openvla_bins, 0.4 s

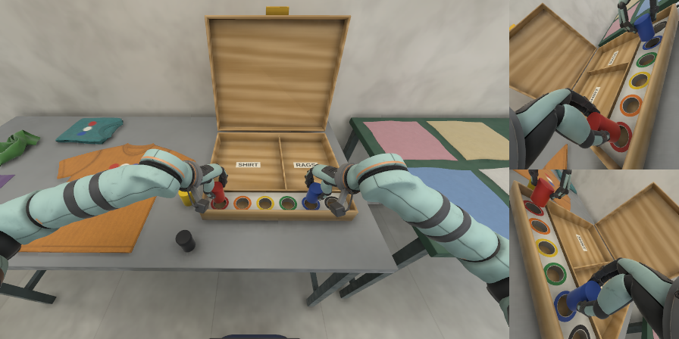R 164 54 516, 0 59 81, -46 -72 52, 29, tips 14 15 104, 18 57 105, 4 57 104. L -100 54 516, 4 62 79, -48 70 -53, 29, tips 12 -17 104, 17 -58 105, 3 -60 105. Base. Head 0 35. Camera 506, 0 -69 -73

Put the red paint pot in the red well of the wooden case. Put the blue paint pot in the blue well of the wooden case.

128 133 132 128 128 128 46 128 128 128 128 128 128 128 128 128 128 133 132 128 128 128 45 128 128 128 128 128 128 128 128 128 128 128 128 128 128
